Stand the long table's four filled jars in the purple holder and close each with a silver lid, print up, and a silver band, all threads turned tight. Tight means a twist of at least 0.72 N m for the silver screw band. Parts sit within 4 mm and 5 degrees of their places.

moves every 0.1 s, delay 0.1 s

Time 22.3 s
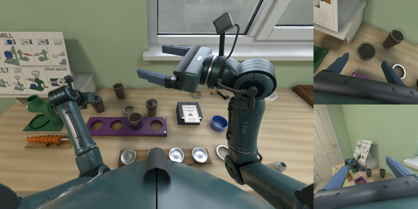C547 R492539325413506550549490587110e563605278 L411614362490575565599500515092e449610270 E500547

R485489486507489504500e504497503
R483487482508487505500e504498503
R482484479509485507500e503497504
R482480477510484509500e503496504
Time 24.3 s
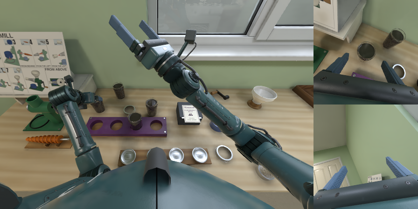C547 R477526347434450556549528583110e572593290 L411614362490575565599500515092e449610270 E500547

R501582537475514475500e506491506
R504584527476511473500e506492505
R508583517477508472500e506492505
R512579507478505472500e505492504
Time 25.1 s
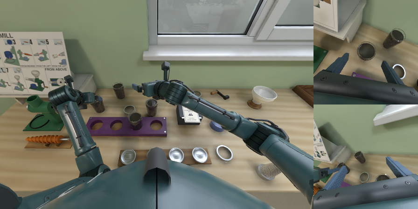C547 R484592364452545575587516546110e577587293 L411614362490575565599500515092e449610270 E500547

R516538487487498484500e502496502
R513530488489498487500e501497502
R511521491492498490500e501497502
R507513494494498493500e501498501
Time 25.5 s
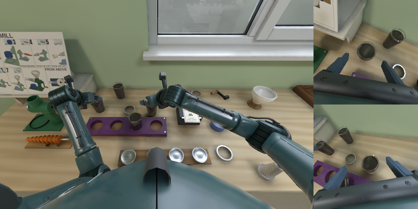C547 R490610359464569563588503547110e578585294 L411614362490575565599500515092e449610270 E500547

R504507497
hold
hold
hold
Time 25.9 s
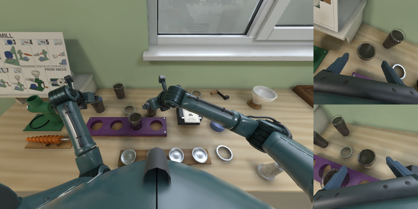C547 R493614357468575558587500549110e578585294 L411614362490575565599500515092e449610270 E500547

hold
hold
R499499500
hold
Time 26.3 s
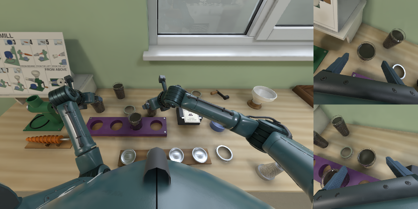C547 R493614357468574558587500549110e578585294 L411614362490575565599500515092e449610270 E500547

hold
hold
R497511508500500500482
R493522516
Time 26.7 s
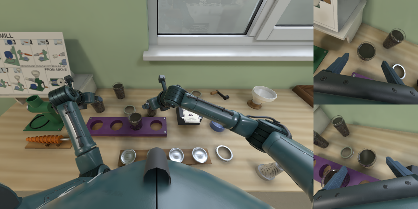C547 R492613357467574558587500549110e578585294 L411614362490575565599500515092e449610270 E500547

R491528520
R491526518
R492521514
R495515511
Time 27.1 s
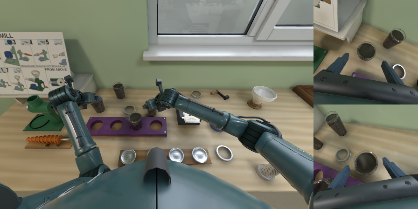C547 R489624364468575558587500549092e572587295 L411614362490575565599500515092e449610270 E500547

R498508506
hold
hold
R500499500500500500460
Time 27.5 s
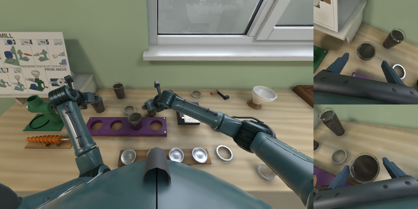C547 R488628367468574558587500549092e570587295 L411614362490575565599500515092e449610270 E500547

R500500500500500500460
R500500500500500500460
R500500500500500500460
R500500500500500500460
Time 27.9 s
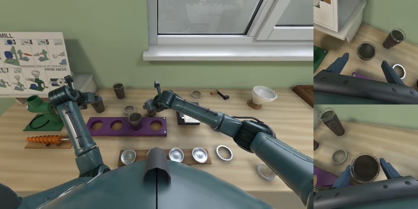C547 R488628367467574558587500549072e570587295 L411614362490575565599500515092e449610270 E500547

R500500500500500500490
R500500500500500500490
R500500500500500500490
hold
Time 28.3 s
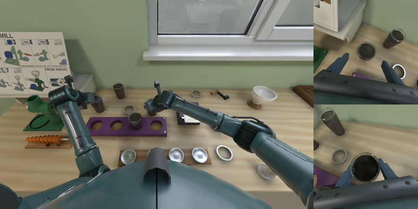C547 R488628367468574558587500549067e570587295 L411614362490575565599500515092e449610270 E500547

hold
hold
hold
R500494500
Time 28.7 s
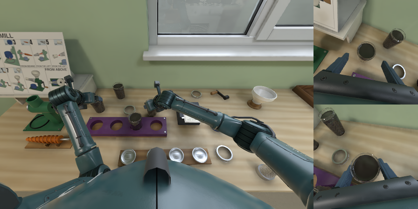C547 R488628367468574558587500549067e570587295 L411614362490575565599500515092e449610270 E500547

R500488499
R501478497
R504472491
R508469479500499500500
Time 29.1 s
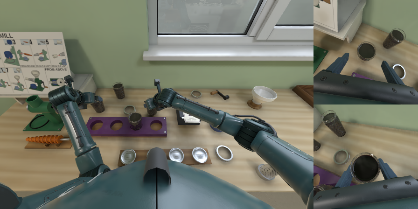C547 R488624367468575558587500549067e571586296 L411614362490575565599500515092e449610270 E500547

R512472468
R516480458500498500500
R518490452e529507481
R520498448500498500500
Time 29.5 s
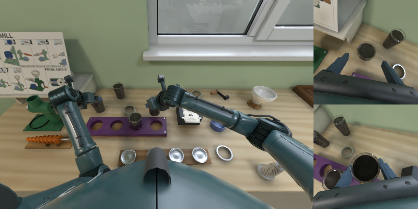C547 R493613354467575557586500550067e580584294 L411614362490575565599500515092e449610270 E500547

R519502449
R518505453500499500500
R516506457500499500500
R513505466500499500500
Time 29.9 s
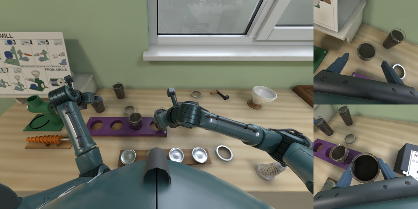C547 R501613333466575557585500552067e591587284 L411614362490575565599500515092e449610270 E500547

R509503475
R505502487500499500500
hold
hold
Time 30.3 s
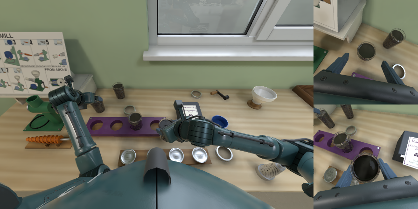C547 R505615322465575557585500553067e597588278 L411614362490575565599500515092e449610270 E500547

hold
hold
hold
hold
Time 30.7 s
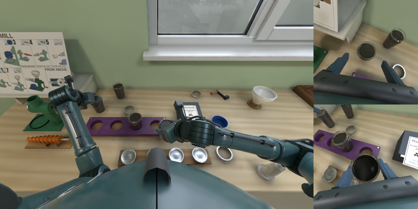C547 R505615322465575556585500553067e597588278 L411614362490575565599500515092e449610270 E500547

hold
hold
R495499507
R490499515
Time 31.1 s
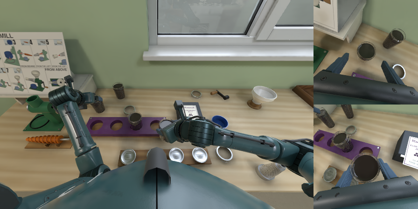C547 R505615322465575556585500553067e597588278 L411614362490575565599500515092e449610270 E500547

R485498522500500501500
R484498526
R483499527
R483501527
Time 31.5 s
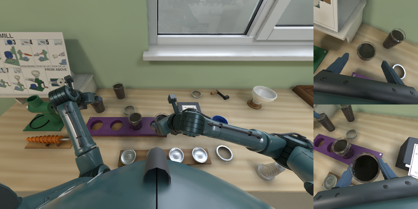C547 R499615331464575556585500553067e591588284 L411614362490575565599500515092e449610270 E500547

R487510519e485506506
R493518510
R498520502
R500517500
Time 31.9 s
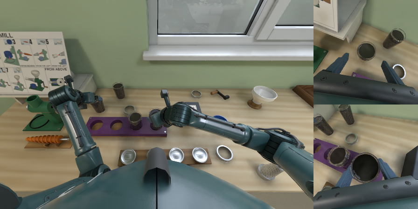C547 R494619340464575556585500553067e585589287 L411614362490575565599500515092e449610270 E500547

R501513500
R500508500
hold
hold
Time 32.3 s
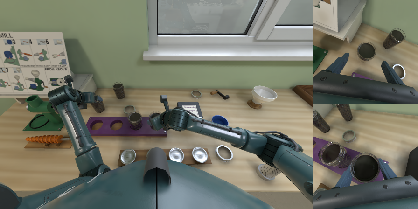C547 R493625340464574557585500553067e584591285 L411613362490575565599500515092e449610270 E500547

L500500500
hold
hold
hold
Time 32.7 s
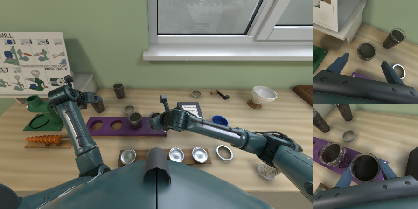C547 R493625340464574557585500553067e584591285 L411613362490575565599500515092e449610270 E500547

R500502500499500500519
hold
R500501500
hold
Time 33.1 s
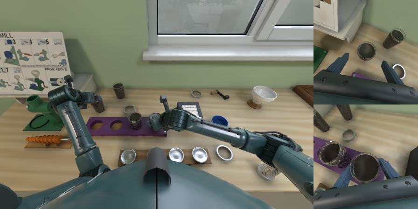C547 R494626340465575556585500553079e584591285 L411613362490575565599500515092e449610270 E500547

R500499499
R502495497
R504490495
R506485492
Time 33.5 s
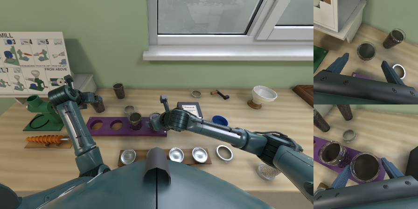C547 R494625339464575556585500553086e585591285 L411613362490575565599500515092e449610270 E500547

R506482489
R505476487500497500500
R503471484500493500500
R493476478500488499500
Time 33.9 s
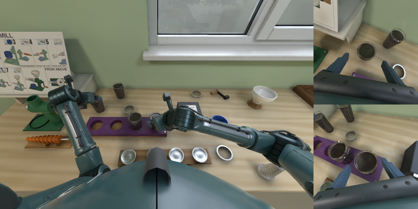C547 R496617335463575556584500555086e588588285 L411613362490575565599500515092e449610270 E500547

R483485472499485499500
R476496467499483499500e492502503
R475503465499483499500
R475507464499483499500
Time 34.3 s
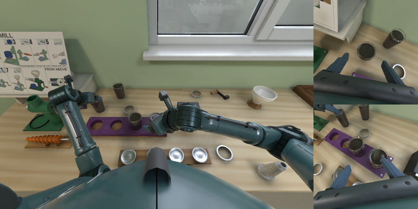C547 R490610324454576546571500571086e588586288 L411613362490575565599500515092e449610270 E500547

R475507464499483499500
R475507464499483499500
R475509465499483499500
R478517470499483499500
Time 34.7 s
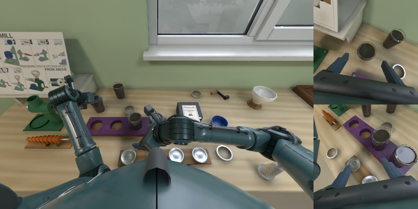C547 R479613308445577533551500586086e583588289 L411614362490575565599500515092e449610270 E500547

R481524477499484499500
R484525487500488499500
R487521496500493500500
R492512500500497500500
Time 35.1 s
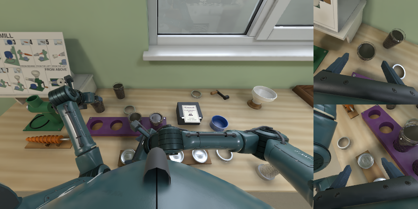C547 R471622298441578519530500595086e578590290 L411614362490575565599500515092e449610270 E500547

hold
R500500501
hold
L500502502
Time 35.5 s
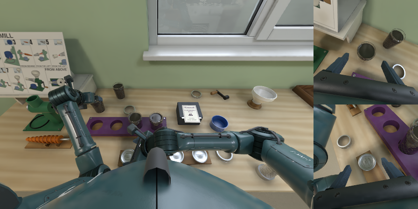C547 R469625298440578518528500596086e576591290 L411614362490575565599500515092e449610270 E500547

L498510510
L497520518
L496525523
L497524523
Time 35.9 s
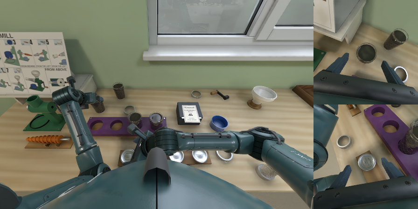C547 R469625298440578518528500596086e576591290 L410618366490575565599500515092e448610271 E500547

L497520518
L498514512
L499507506
hold
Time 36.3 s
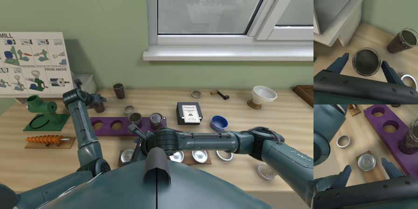C547 R469625298440578518528500596086e577591290 L409627374490575565599500515092e446609274 E500547

hold
L500500500500500500460
L500500500500500500460
L500500500500500500460
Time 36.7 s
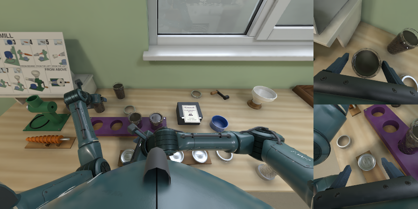C547 R469625298440578518528500596086e577591290 L409627375490575565599500515088e446608274 E500547

L500500500500500500460
L500500500500500500460
L500500500500500500490
L500500500500500500490
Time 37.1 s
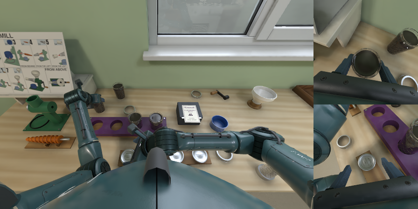C547 R469625298440578518528500596086e576591290 L409627375490575565599500515067e446608275 E500547

L500500500500500500490
hold
hold
hold
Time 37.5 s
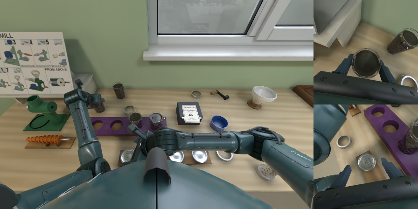C547 R469625298440578518528500596086e577591290 L409627375490575565599500515067e446608275 E500547

hold
L500495500
L500489499500501500500e496500502
L502479496500504500500e494500502
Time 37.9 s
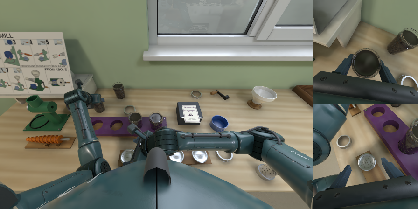C547 R469625298440578518528500596086e577591290 L409627375490575565599500515067e446608274 E500547

L505473489500508500500
L510472479501513500500
L513476470501517500500
L514481464500519500500
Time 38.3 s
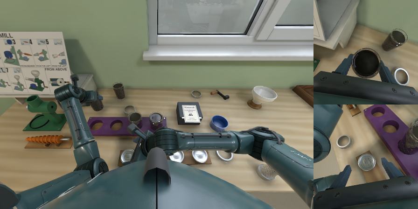C547 R469625298440578518528500596086e577590290 L412617370498575566600500504067e444609274 E500547

L515486462500519500500e492509481
L516489461500519500500e492510479
L516491460500519500500e493509479
L516495460501519500500e495508478
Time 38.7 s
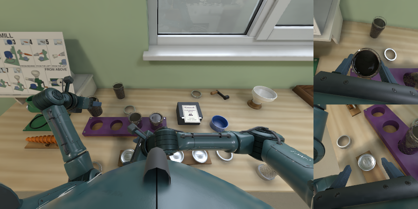C547 R469625298440578518528500596086e577590290 L418611354516575564597500477067e441613266 E500547

L515501462501518500500e496508477
L511508471500515500500
L507512482500511500500
L504509491500507500500
